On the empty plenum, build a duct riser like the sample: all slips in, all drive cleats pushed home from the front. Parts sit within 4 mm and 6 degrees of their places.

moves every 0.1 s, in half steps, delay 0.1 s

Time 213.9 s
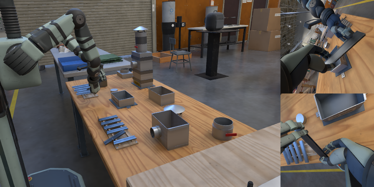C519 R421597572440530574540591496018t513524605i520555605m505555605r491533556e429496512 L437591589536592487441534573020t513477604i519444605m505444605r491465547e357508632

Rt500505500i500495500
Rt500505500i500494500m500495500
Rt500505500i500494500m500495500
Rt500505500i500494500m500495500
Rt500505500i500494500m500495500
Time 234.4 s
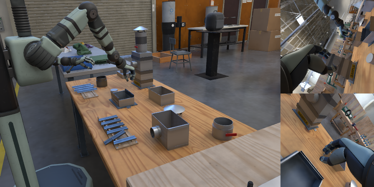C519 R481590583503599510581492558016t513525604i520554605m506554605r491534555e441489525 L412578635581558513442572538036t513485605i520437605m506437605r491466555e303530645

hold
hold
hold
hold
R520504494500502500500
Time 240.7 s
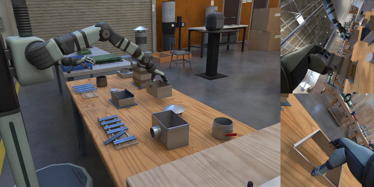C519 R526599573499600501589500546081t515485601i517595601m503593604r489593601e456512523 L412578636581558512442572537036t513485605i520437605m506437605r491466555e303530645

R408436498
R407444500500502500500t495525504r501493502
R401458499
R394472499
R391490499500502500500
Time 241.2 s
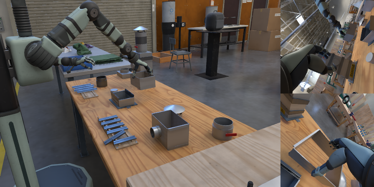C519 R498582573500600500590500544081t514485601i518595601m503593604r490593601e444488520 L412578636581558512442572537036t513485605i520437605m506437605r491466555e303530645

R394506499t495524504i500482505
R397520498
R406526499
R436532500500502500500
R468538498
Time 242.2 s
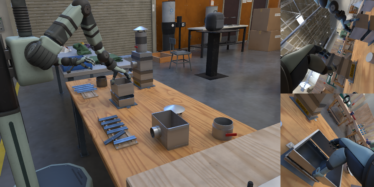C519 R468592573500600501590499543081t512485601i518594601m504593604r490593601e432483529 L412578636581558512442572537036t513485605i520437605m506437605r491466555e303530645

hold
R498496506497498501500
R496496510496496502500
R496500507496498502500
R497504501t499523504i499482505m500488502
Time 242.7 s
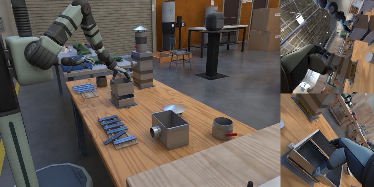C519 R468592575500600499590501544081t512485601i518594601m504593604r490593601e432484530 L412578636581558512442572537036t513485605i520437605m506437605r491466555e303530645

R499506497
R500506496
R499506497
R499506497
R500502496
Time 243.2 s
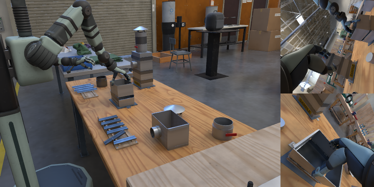C519 R467594575499600498590502544081t513485601i518594601m503593604r490593601e432485531 L412578636581558512442572537036t513485605i520437605m506437605r491466555e303530645

R500500493
R501500491503500502500t497522504m501488502
R502502494506500502500
R502502494506500502500
R502502494505500503500
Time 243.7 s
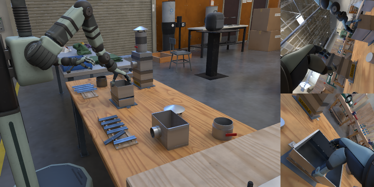C519 R468595574498600501590501544081t513485601i518594601m503593604r490593601e434486531 L412578636581558512442572537036t513485605i520437605m506437605r491466555e303530645

R500500496
hold
Rt496522504r501492502
hold
hold
R498500496503498499500
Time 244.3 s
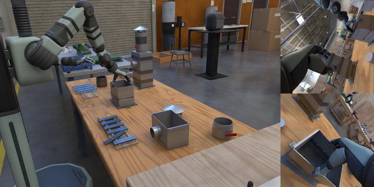C519 R468596574497600502590502544081t513484601i518594601m503593604r490593601e435486529 L412578636581558512442572537036t513485605i520437605m506437605r491466555e303530645

R498502496
R499504494
R499504497501500498500
R499502497t496521504
R499502497t498515503i500487504m501491501r500494502
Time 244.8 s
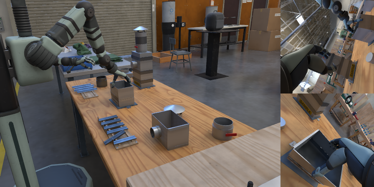C519 R468597574497600503589501545081t513484601i518594601m503593604r490593601e436487530 L412578636581558512442572537036t513485605i520437605m506437605r491466555e303530645

Rt499505502i500496502m500497501r500498501
Rt500499500i500501500m500501500r500501500
hold
Rt500500499i500500499m500501499r500501499
Rt500500499m500501499r500501499
Rt499499498i500502498m500503497r500503498
Rt500495496i500506495m500508494r500507495
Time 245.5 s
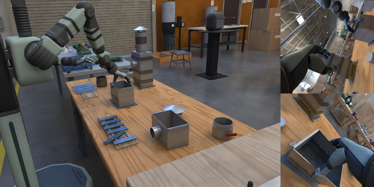C519 R468597574497600504589501545081t513482599i518597600m503595603r490595600e436487530 L412578636581558512442572537036t513485605i520437605m506437605r491466555e303530645

R499494497t501494496i500508494m500508494
R499478497t499495497i500505497r500507495
R499462497t500498498i500502499r500504497
R499452497i500499501e491472473
R500452496t500501500
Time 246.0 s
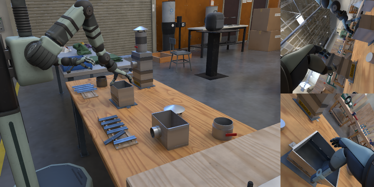C519 R468593574498600504589500545081t512475595i518604595m503603597r490603594e435484528 L412578636581558512442572537036t513485605i520437605m506437605r491466555e303530645

R499472497
R499490497
hold
hold
R499500497
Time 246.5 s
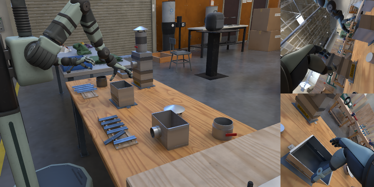C519 R468587574498600504589500545081t512476595i518603596m503603597r490604594e433480524 L412578636581558512442572537036t513485605i520437605m506437605r491466555e303530645

Rt500501502i500498502m500499501r500498501
Rt503505504i501494505m501496503r500480506
Rt500509506i502490507m501491506r500446496
Rt500511506i502489506m502488507r501435474
Rt501509505i501491505m501490506r502451458
Rr502479468
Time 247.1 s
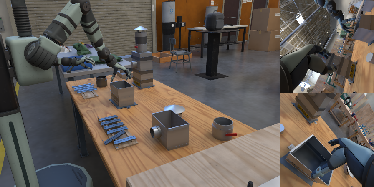C519 R468587574498600504589500545081t513484601i520594602m504596602r490555592e433480524 L412578636581558512442572537036t513485605i520437605m506437605r491466555e303530645

Rt500503501
Rr501499494
Rr500500495
Rt499500500
hold
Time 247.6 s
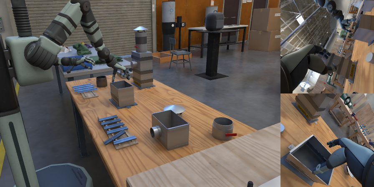C519 R468587574498600504589500545081t513490603i520589604m505590605r492534557e433480524 L412578636581558512442572537036t513485605i520437605m506437605r491466555e303530645

hold
B497498495
B489493481
B479488464
B473484453
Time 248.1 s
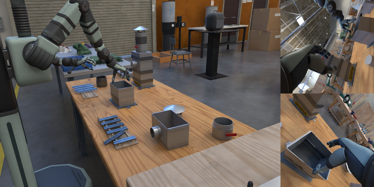C519 R469587567498600503591501542081t513490603i520589604m505590605r491534555e432480520 L415579631581558509444573539036t513485605i520437605m506437605r491466555e305530644

B472484452
B477486460
B487493478
hold
hold
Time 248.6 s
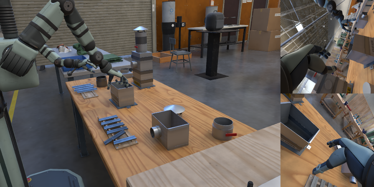C519 R467587536498600505596500529081t513490603i520589604m505590605r491534555e425481494 L422578607582558499450572547036t513485605i520437605m506437605r491466555e318530636

hold
hold
hold
hold
hold
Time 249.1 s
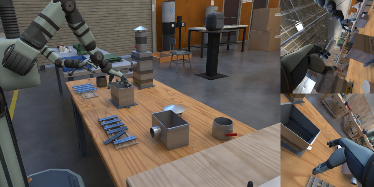C519 R467587537498600504596500529081t513490603i520589604m505590605r491534555e425480495 L423578608582558499449572547036t513485605i520437605m506437605r491466555e317530637

hold
hold
hold
hold
hold
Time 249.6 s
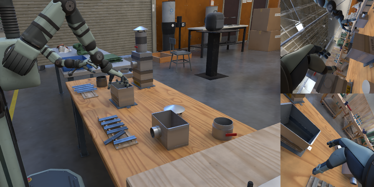C519 R467587538498600504596500529081t513490603i520589604m505590605r491534555e425480495 L423578609582558498449572547036t513485605i520437605m506437605r491466555e317530637

hold
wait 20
R490488508503504507500t500506501i500495501m500498500 L495506504503504507500t500498500i500501500m500502500
R479476518507508514500t500510501i500492501m500494500 L494514510505510515500t500496499
R471466527511512519500t500512501i500489501m500491500 L490520515508514521500t501490498i499504500m499505499r500500498
R466462535512514522500t500512500i500489500m500489500 L488526519512516526500t500499500i500499500m499500500r501500500
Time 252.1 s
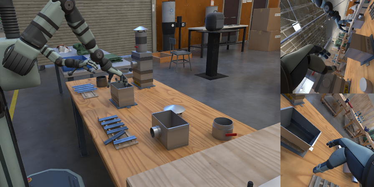C519 R465585540493600507596505527079t513494604i520584605m505588605r491534555e424479493 L422580610578562497447569550034t513484604i520437605m506438605r491466555e316530636

R464470538513514525500t500512500i500489500m500489500 L489528521512518529500i500501500
R461482539516516527500t499512500i500489500m500489500 L489530524511520531500r500500501
R461498539515516529500t499512500i500489500m500489500 L490532522510518533500
R461512539513516527500t500512500i500489500m500488500 L489530521511518531500m501500500
R461524539514516526500t500512500i500489500m500488500 L487530520511520531500
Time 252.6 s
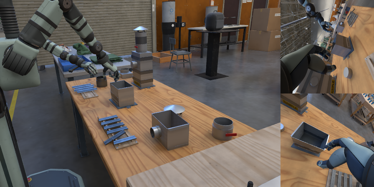C519 R454578551472594521596526515045t512512604i520568606m505571605r491534555e424478490 L419589616558581492441548565031t513482604i520438605m505438605r492466555e320522636

R461530539516516527500i500495500m500488500 L489530521511518531500
R459534538516516527500t500503500i500494500m500495500 L490530520512518529500
R460536536514514526500t500502500i500496500m500495500 L490530520511518528500
R459536538514514526500t500503499i500497499m500498499 L489530521509518530500
R459536538514516526500t501512496i499494498m500494497r500500498 L489530521511518531500
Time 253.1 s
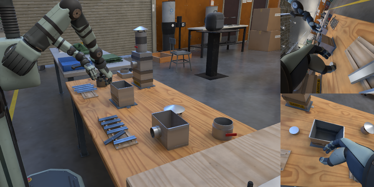C519 R444585562455581537589546506023t512523605i520557606m505558606r491534555e431486494 L415598622533594493444526578032t513483604i520439605m506438605r491466555e336513635

R460534536514516526500t500499500i500499500m500499500r501500500 L490530520512518529500
R462532533513514525500t501506498i500496499m500496499r500500499 L491530518510518525500
R471526527511510519500t501510497i500494499m500495499r500500498 L492524512508514521500
R476518518509508513500t500497501i500501500m500501500r500500501 L495514508506510516500
R485508509505504508500i500504501m500502501 L495506504504506509500
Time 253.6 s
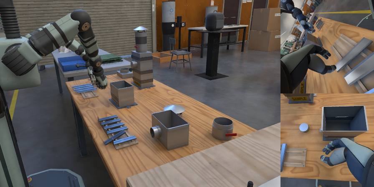C519 R433594573444563553575566501012t513528603i520552604m505554604r492534555e438498497 L412607628506600498454505589032t513483604i520439605m506438605r491466555e353511632

R492504502502502504500t499490503r500500502 L497502501502502504500
hold
hold
hold
L498510499
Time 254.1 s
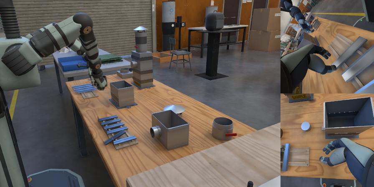C519 R431597575442558557572570501018t513524604i520555605m505554605r492534555e439501498 L411609629500600500457500590032t513483604i520439605m506438605r491466555e356511631

L498524499502500501500
L498534499
L498538499
R498498499 L498530499
R498498499 L498520499503498499500t500498500i500501500m500502500
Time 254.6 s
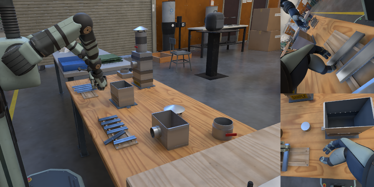C519 R431597575442559557572570501018t513524604i520555605m505554605r492534555e439501498 L411617629499600500457499590032t513483604i520439605m506438605r491466555e359516632

L499510497t500495500i500504500m500505500
L498502496500500500500
L499498497t500495500i500504500m500505500
Lt500496500i500504500m500505500
Lt500501500i500504500m499500500
Lt500493499i499502500m499503499
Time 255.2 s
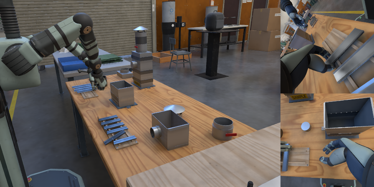C519 R431596576442559557572570501018t513524604i520555605m505554605r492534555e439501498 L411619630499600501456499590023t513479605i520443605m506443606r491466555e359518632

Lt501485495i499504498m499506497r500500498
Lt502478493i499507498m500509497
L499496497t502480493r500500497
L499482497i499510498m500510497
L498464496m499511496r500500498
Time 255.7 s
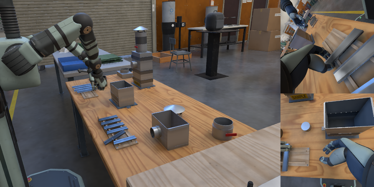C519 R431597576442559557572570501018t513524604i520555605m505554605r492534555e439501498 L411619630499600501456499590020t513476604i520443605m505443605r491466553e359518632

L502448489499496494500r500500498
L509444482496492488500e463474505
L516456472493490481500t501482494i499510497m500510496r500500498e457490511
L523470465492486476500e455506514
L525476461490482475500r500499498
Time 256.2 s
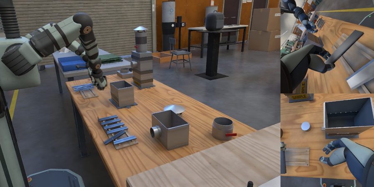C519 R431596575442558557572570501018t513524604i520555605m505554605r492534555e439501498 L414608626508600498452505588020t513476604i520443605m505444605r491466551e351511633

L526476460489482472500
L526476460489484472500
L524478458491482473500r500499498
L524478458489482472500
L526478460489484472500
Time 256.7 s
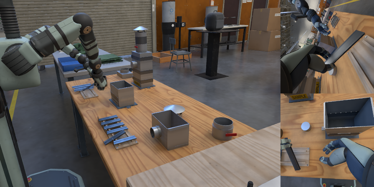C519 R431596576442559557572570501018t513524604i520555605m505554605r492534555e439501498 L422601616534594493442526577020t513476604i520444605m505444605r491465548e340515636

L526478460489484472500
L526478460489482472500
L523478460491482473500
L521478464492484476500
L518482469494488480500
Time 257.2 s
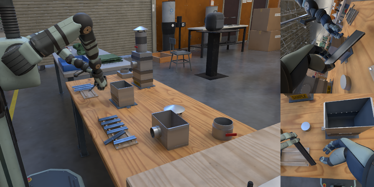C519 R431596576442559557572570501018t513524604i520555605m505554605r492534555e439501498 L431595604560580493440551562020t512476604i520444605m505444605r491465547e337523637

L512488477495492485500
L506494487496496491500
L502496494498498496500
hold
hold
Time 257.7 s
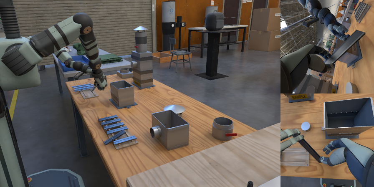C519 R431597576442559557572570501018t513524604i520555605m505554605r492534555e439501498 L434592601568573494442558557020t512476604i520444605m505444605r491465547e339527638

hold
R491506504502500504500
R484512511503500507500
R479516515501502506500
R478516517 L499498497
R481514514501500503500
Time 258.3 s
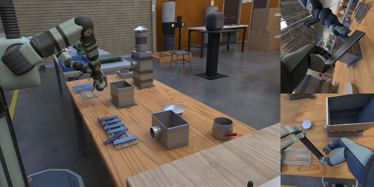C519 R428599578441556558569572501018t513524604i520555605m505554605r492534555e439504500 L434592601568573494442558557020t512477604i520444605m505444605r491465547e339527638

R487508509t500502500i500499500m500499500
R493504503t500505500i500496500m500496500
R497502501t500505500
Rt500505500i500496500m500496500
Rt500505500i500496500m500496500
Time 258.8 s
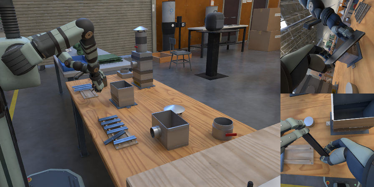C519 R425601581440555558568573501012t513527605i520552605m505552605r492534555e439506503 L434592601568573494442558557020t512477604i520444605m505444605r491465547e339527638

Rt500504500i500496500m500496500
Rt500505500i500496500m500496500
Rt500505500i500495500m500496500
Rt500500499i500495500m500499500
Rt500503499i500499500
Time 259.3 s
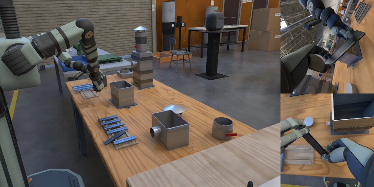C519 R425602581440555558568573501002t513532605i520547606m505547605r492534555e439506503 L434592601568573494442558557020t512477604i520444605m505444605r491465547e339527638

Rt501509496i499497498m500497498r500500499
Rt501516494i499496497m500495497r500500497 Lt501486496i499507498m500507498r500499500
Rt502516494i499494497m500494497 Lt500495499i500503499m500503499r500499500
Lt500501500i500499500m500499500r500501500
Rr500500498 L497498498r500501500
